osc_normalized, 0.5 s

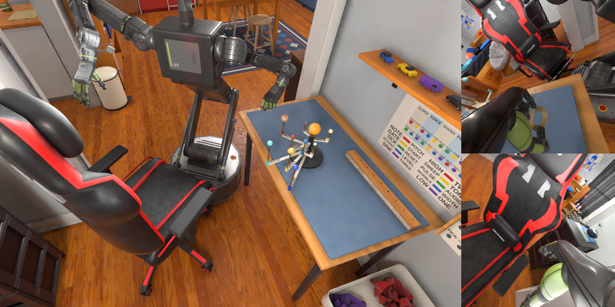R 379 -290 989, 0 0 -100, 100 0 0, 96, tips 15 -12 123, 21 106 124, 4 106 125, -13 107 122, -28 104 102. L -38 395 762, 0 1 -100, -87 49 0, 25, tips 16 -20 106, 16 -74 107, 6 -44 64, -10 -43 57, -22 -41 52. Base. Camera 1065 530 1604, -64 -21 -74, -30 95 -1

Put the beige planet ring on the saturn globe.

[0.000, 0.000, 0.000, 0.000, 0.000, 0.000, -1.00, 0.000, 0.000, 0.000, 0.000, 0.000, 0.000, 0.000, 0.000, 0.000, 0.000, 0.000, 0.000, 0.000, 0.000, 0.000, 0.434, -0.036, 0.380, 0.000, 0.000, 0.000, 0.81, 0.000, 0.000, 0.000, 0.000, 0.000, 0.000, 0.000, 0.000, 0.000, 0.000, 0.000, 0.000, 0.000, 0.000, 0.000, 0.000, 0.000, 0.000]
